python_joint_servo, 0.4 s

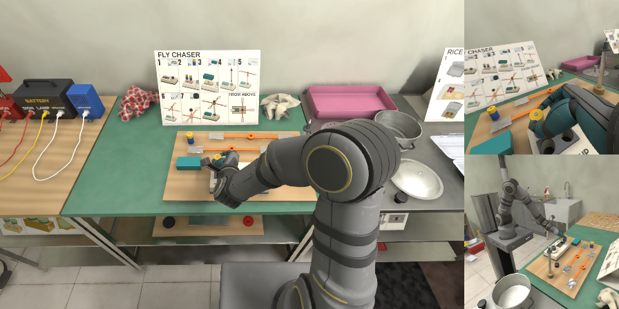R joints 1 24 37 134 47 -50 33, 479 209 121, 56 58 -59, 72 -69 0, 11, tips 13 23 104, 13 55 105, 5 38 53. Torso joints 551. Base. Head 1 50. Camera 16 160 698, 64 1 -77, 1 -100 0
arm.servo_j([0.012, 0.422, 0.652, 2.346, 0.816, -0.875, 0.577])
arm.gripper.move(0.011)
arm.move_thumb(0.013, 0.023, 0.104)
arm.move_index(0.013, 0.055, 0.105)
arm.move_middle(0.005, 0.038, 0.053)
torso.move(0.551)
base.move(0.000, 0.000, 0.000)
head.move(0.010, 0.880)

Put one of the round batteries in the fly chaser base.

arm.servo_j([-0.015, 0.406, 0.669, 2.407, 0.885, -0.948, 0.610])
arm.gripper.move(0.000)
arm.move_thumb(0.014, 0.038, 0.099)
arm.move_index(0.015, 0.041, 0.101)
head.move(0.009, 0.880)
